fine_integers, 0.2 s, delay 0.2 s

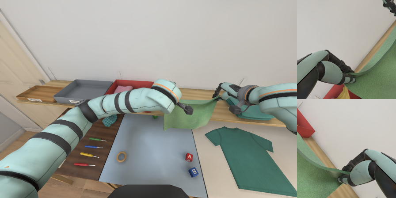R 421 -300 514, 41 2 -91, 91 10 41, 0, tips 12 31 105, 17 42 105, 4 41 106. L 426 -96 515, 40 -11 -91, -87 28 -41, 0, tips 13 -31 106, 19 -43 106, 7 -41 107. Base. Head 0 40. Camera 81 -2 794, 76 0 -65, 0 -100 0
42052,-29983,51397,18837,20858,4281,0,1234,3056,10540,1706,4155,10528,438,4118,10559,42607,-9644,51454,-16784,22884,-4834,0,1305,-3136,10612,1907,-4318,10588,691,-4126,10678,0,0,0,3,6997

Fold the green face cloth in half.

40546,-29967,51515,18814,20870,4321,0,1476,5533,9542,1613,2584,9864,435,3505,10140,41159,-9626,51600,-16787,22886,-4828,0,1540,-5849,9506,1592,-2768,9901,393,-3100,10096,17,7,0,17,6985
